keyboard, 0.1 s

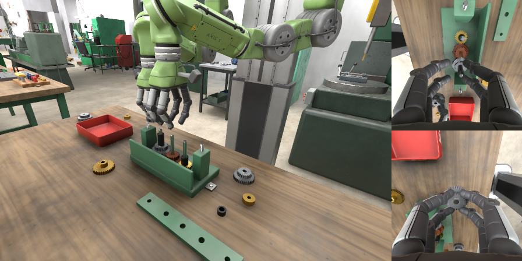R -133 237 619, 1 100 0, 61 0 79, 8, tips 20 -11 145, 18 13 145, -18 11 145, -18 -12 145. L -59 199 470, 1 100 0, -62 1 -78, 22, tips 19 19 146, 18 -20 146, -18 -19 146, -18 19 146. Base. Camera 1176, 1 44 90, 100 -3 0

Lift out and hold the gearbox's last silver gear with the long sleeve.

R> a1 f20 w1 x8 L> a7 f12 w3
